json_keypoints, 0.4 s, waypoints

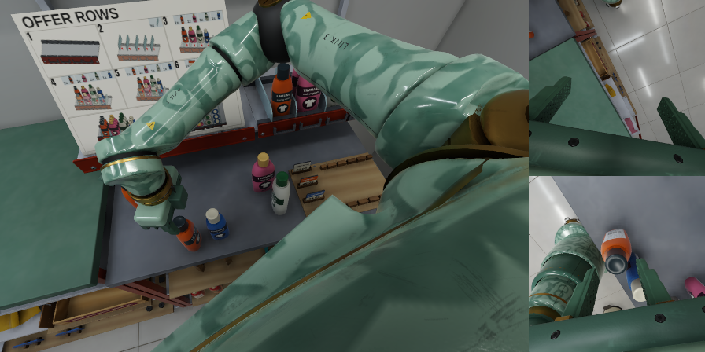R 375 -39 973, 0 -1 -100, 75 -66 1, 48. L 325 379 1350, 1 1 -100, -43 90 0, 110. Base. Head -41 56. Camera 91 -46 1453, 42 -36 -83, -66 -75 0
{"right": {"points": [374.5, -38.0, 1092.8, 349.5, -16.0, 972.6, 400.6, -61.3, 973.1]}, "left": {"points": [323.7, 378.3, 1469.9, 296.6, 437.6, 1350.1, 352.6, 320.3, 1349.8]}, "base": [0.0, 0.0, 0.000], "head": [-0.717, 0.986]}

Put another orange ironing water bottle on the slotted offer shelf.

{"right": {"points": [375.3, -37.6, 1057.4, 350.1, -15.7, 937.2, 401.6, -60.6, 937.7]}, "left": {"points": [323.8, 378.4, 1469.8, 296.7, 437.7, 1349.9, 352.7, 320.4, 1349.7]}}
